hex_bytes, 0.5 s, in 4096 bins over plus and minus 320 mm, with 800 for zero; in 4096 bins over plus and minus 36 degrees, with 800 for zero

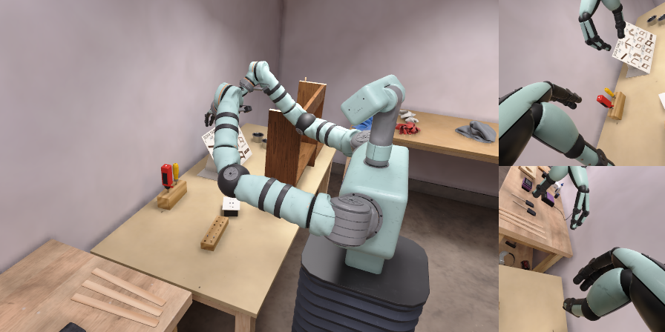R -51 482 1320, -14 99 -7, -86 -16 -49, 22, tips 13 22 104, 18 57 105, 3 57 105. L -103 483 1156, -8 99 14, 49 16 -86, 81, tips 13 11 103, 18 -90 104, 3 -90 105. Base. Camera 1787, 2 47 88, 100 -4 0

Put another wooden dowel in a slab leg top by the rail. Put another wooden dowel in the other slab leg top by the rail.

8017DA8FB808804803BAC8008008008008008008008008007FF8258FB7F68177FC000800800800800800800800800800800800800
